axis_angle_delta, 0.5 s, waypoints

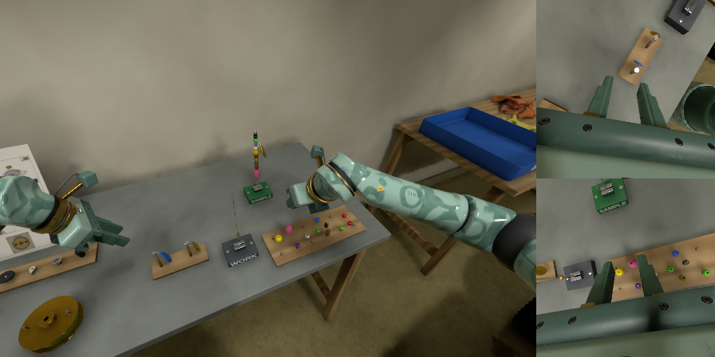R 521 -190 1008, 54 16 -83, 16 -98 -9, 33. L 512 243 1008, 22 -41 -88, -87 -49 1, 35. Base. Camera 123 -19 1463, 73 -17 -66, -22 -97 0

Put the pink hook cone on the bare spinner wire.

right position: 1.0 2.0 -6.9; rotation: -0.65 0.65 -0.38 7.6
left position: 0.1 0.2 -0.2; rotation: 0.79 -0.24 0.57 1.1
base: 0.0 0.0 0.0
